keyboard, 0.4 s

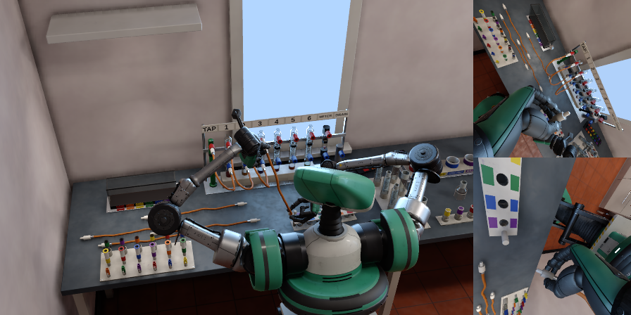R 181 1365 1398, -91 41 -7, 37 69 -63, 10, tips 15 32 124, 24 57 126, 7 58 125, -10 42 56, -22 42 51. L 71 1067 1401, 67 42 61, 65 -73 -21, 9, tips 15 -30 125, 25 -54 126, 6 -54 126, -10 -43 56, -22 -42 51. Base. Camera 1520, -1 62 79, 100 2 0

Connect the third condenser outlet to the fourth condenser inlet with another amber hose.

R> d1 r11 w18 i13 q6 l6 x10 L> a2 f27 w6 k9 q3 j6 x9 thumb -3 -1 -2 index 0 2 0
